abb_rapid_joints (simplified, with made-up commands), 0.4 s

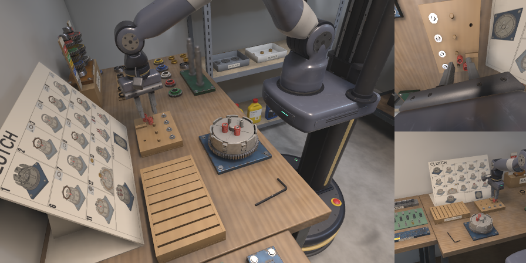R joints 0 50 62 0 67 -102, 622 0 952, 0 0 -100, 98 20 0, 30. Torso joints 525. Base. Camera 635 631 1344, -20 -75 -63, -95 31 -8
MoveAbsJ [0.1,50.5,62.5,0.3,66.8,-101.6], v10, fine, tool0;
g_MoveTo 30.0;
Set_torso [525.2];
Set_base [0.0,0.0,0.0];

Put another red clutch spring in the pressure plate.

MoveAbsJ [-0.1,50.3,62.8,0.2,66.5,-101.2], v10, fine, tool0;
Set_base [0.0,-0.1,0.0];
